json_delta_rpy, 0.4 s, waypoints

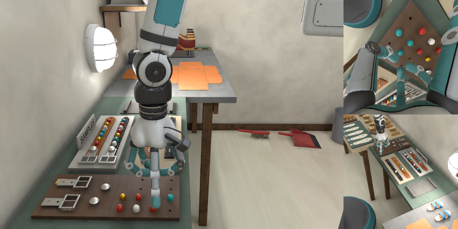R 421 315 44, 0 1 -100, 98 21 1, 21, tips 0 -19 132, 113 -37 129, 11 15 132, -11 15 132, -113 -37 129. Base. Camera 134 798 437, 41 -82 -40, -90 -44 -1

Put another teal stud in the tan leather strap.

{"arm": {"position": {"x": -0.2, "y": -0.9, "z": -46.4}, "rotation": {"roll": -0.1, "pitch": 0.2, "yaw": 0.0}, "grip": 0.13, "thumb": {"thumb_x": 0.0, "thumb_y": -0.1, "thumb_z": 0.1}, "index": {"index_x": 0.0, "index_y": 0.1, "index_z": -0.1}, "middle": {"middle_x": -0.1, "middle_y": 0.0, "middle_z": 0.0}, "ring": {"ring_x": 0.6, "ring_y": 0.0, "ring_z": 0.0}, "little": {"little_x": -0.1, "little_y": 0.2, "little_z": -0.1}}, "base": {"forward": -0.1, "left": -0.2, "turn_left": 0.0}}
